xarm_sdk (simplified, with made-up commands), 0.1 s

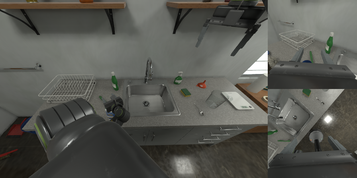R 597 83 1514, 0 0 -100, 0 -100 0, 110. L 287 477 1155, 17 96 -22, 98 -18 -6, 62. Camera 114 59 1652, 51 49 -71, 69 -72 0
right.set_servo_cartesian([596.9, 83.5, 1514.1, 179.9, 0.2, 0.0])
right.set_gripper_position(850)
left.set_servo_cartesian([287.0, 477.5, 1154.8, -163.8, -77.0, 63.6])
left.set_gripper_position(481)

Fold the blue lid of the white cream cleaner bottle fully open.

right.set_servo_cartesian([596.5, 83.5, 1514.3, 179.8, 0.2, 0.0])
left.set_servo_cartesian([273.2, 469.7, 1156.7, -174.3, -76.0, 80.5])
